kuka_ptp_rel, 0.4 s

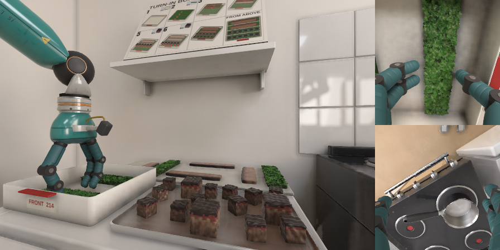R joints 133 76 -61 106 125 -115 -19, 389 -204 1169, 0 0 -100, 0 100 0, 126, tips 0 -75 146, 12 74 147, -12 74 147. L joints 68 139 -74 131 -69 54 -145, 259 492 884, 0 0 -100, -89 -46 0, 50, tips 0 34 146, 12 -33 146, -12 -33 146. Torso joints 406. Base. Head 46 0. Camera 162 65 1007, 70 72 0, 72 -70 0

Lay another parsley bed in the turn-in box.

L: PTP_REL {A1 -0.10, A2 -3.85, A3 2.77, A4 -5.55, A5 1.21, A6 3.29, A7 -0.80}
L: GRIP(35.3)
L: SET_thumb({thumb_x 0.0, thumb_y -4.8, thumb_z -0.1})
L: SET_index({index_x 0.0, index_y 4.9, index_z 0.1})
L: SET_middle({middle_x 0.0, middle_y 3.9, middle_z 0.1})
